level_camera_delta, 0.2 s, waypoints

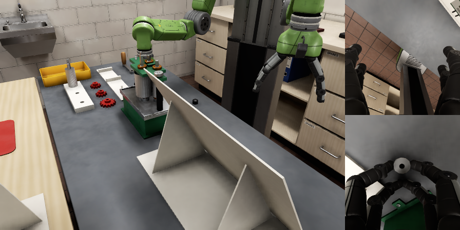R -110 480 980, 0 100 0, 98 0 -19, 22, tips 18 -19 146, 18 18 146, -18 5 146, -18 -5 146. L 288 285 588, 0 100 0, -93 0 38, 126, tips 18 74 147, 18 -74 147, -18 -74 147, -18 74 147. Base. Camera 1345, 0 52 85, 100 1 0

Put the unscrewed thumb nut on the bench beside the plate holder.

R500501501500500500485t500506499i500492498m500490496r500510496 L500500500 B500500500
